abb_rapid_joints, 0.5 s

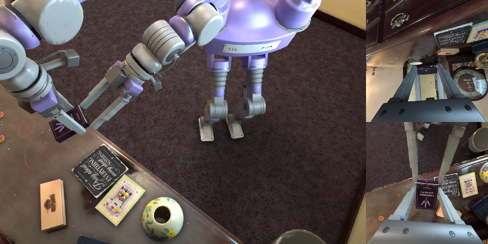R joints 45 43 80 10 93 20, 422 -596 116, -6 16 -99, 91 41 1, 54. L joints -57 47 101 8 28 -19, 408 -563 110, 35 -77 -53, 91 41 1, 54. Torso joints 268. Camera 730 -405 616, -48 10 -87, 13 99 4
T_ROB_R: MoveAbsJ [45.1,42.8,80.4,10.0,93.0,20.4], vmax, fine, tool0;
T_ROB_R: g_MoveTo 53.6;
T_ROB_L: MoveAbsJ [-56.9,47.2,100.7,8.1,28.5,-18.6], vmax, fine, tool0;
T_ROB_L: g_MoveTo 54.1;
Set_torso [267.7];

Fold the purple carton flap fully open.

T_ROB_R: MoveAbsJ [45.1,42.9,80.4,9.9,93.0,20.4], vmax, fine, tool0;
T_ROB_R: g_MoveTo 49.9;
T_ROB_L: MoveAbsJ [-56.9,45.5,101.0,8.1,28.5,-18.6], vmax, fine, tool0;
T_ROB_L: g_MoveTo 52.1;
